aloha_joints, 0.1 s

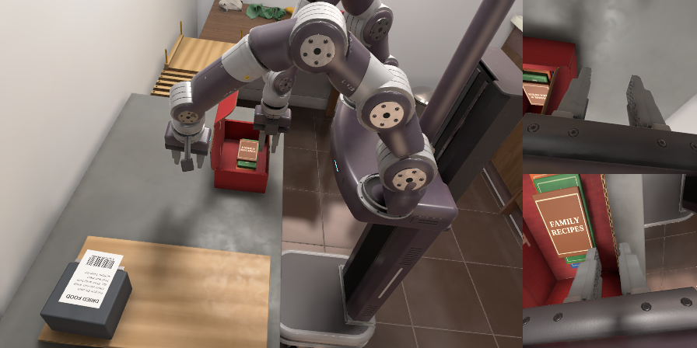R joints -29 30 -3 134 -1 20 -60, 326 -41 977, 0 -1 -100, -100 0 0, 25. L joints -4 35 10 89 24 43 -104, 522 94 1019, 7 -29 -96, 100 0 7, 45. Torso joints 757. Base. Camera 378 731 1636, -4 -71 -71, -99 -5 11
[-0.070, 0.611, 0.176, 1.560, 0.427, 0.746, -1.823, 0.48, -0.511, 0.520, -0.054, 2.338, -0.013, 0.343, -1.051, 0.27, 0.757, 0.000, 0.000, 0.000]

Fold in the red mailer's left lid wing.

[-0.070, 0.608, 0.178, 1.563, 0.429, 0.743, -1.826, 0.48, -0.511, 0.547, -0.039, 2.330, -0.015, 0.309, -1.050, 0.27, 0.757, 0.000, 0.000, 0.000]
